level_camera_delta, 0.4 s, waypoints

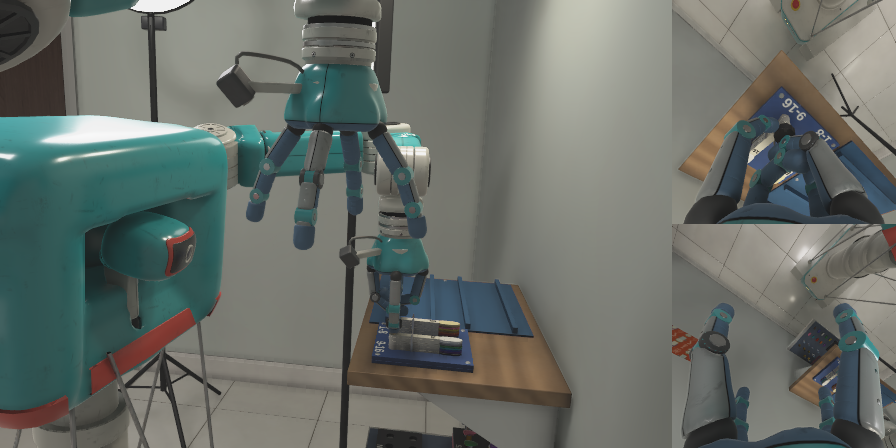R 1 98 484, 0 100 0, 29 0 96, 126, tips 0 -73 123, 72 0 123, 0 72 123, -72 0 123. L 94 304 776, 1 100 1, -99 1 16, 0, tips 0 -12 103, 17 0 124, 0 16 78, -16 0 124. Base. Camera 355, 1 21 98, 100 -3 0

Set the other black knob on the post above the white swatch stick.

R500500500 L500503500t500498498i496500498m500501501r505500498 B500500500
